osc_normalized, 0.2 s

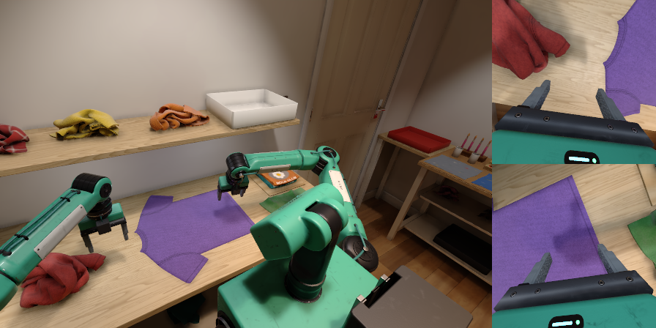R 563 -130 118, 35 -11 -93, -27 -96 2, 86. L 530 331 137, 2 0 -100, -1 -100 0, 86. Base. Camera -130 313 757, 69 -51 -51, -56 -83 7

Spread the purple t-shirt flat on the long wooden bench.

[-0.116, -0.045, -0.046, 0.015, 0.064, 0.071, -0.40, -0.142, -0.197, -0.027, -0.005, -0.025, -0.010, -0.40, 0.000, 0.000, 0.000]
